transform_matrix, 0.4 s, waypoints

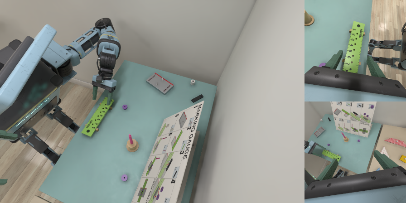R 433 -144 381, 46 45 -76, 69 -72 0, 110. L 325 243 81, 10 -60 -79, -98 -18 0, 74. Base. Camera 831 -50 862, -30 46 -84, 84 55 0
right matrix: 0.553 0.692 0.464 0.433 0.529 -0.721 0.447 -0.144 0.644 -0.002 -0.765 0.381; gripper: 0.110
left matrix: 0.141 -0.985 0.105 0.325 -0.779 -0.175 -0.602 0.243 0.611 0.003 -0.791 0.081; gripper: 0.074
base: 0.000 0.000 0.000

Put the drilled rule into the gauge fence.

right matrix: 0.553 0.693 0.463 0.433 0.529 -0.721 0.447 -0.144 0.644 -0.002 -0.765 0.381
left matrix: 0.148 -0.983 0.109 0.329 -0.771 -0.183 -0.610 0.249 0.620 0.006 -0.785 0.033
